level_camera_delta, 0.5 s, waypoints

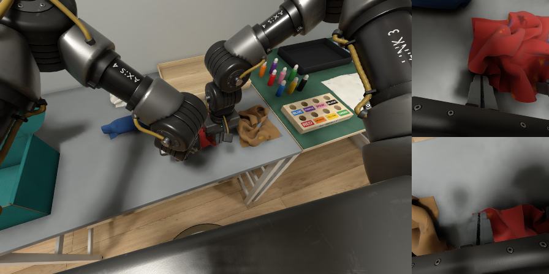R 43 499 338, 0 100 0, -93 0 -38, 2. L -79 496 302, -7 89 45, 99 0 17, 2. Base. Head -14 55. Camera 514, 0 82 57, 100 0 0

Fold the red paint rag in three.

R498459505500501502501 L496459503497499497501 B500500500
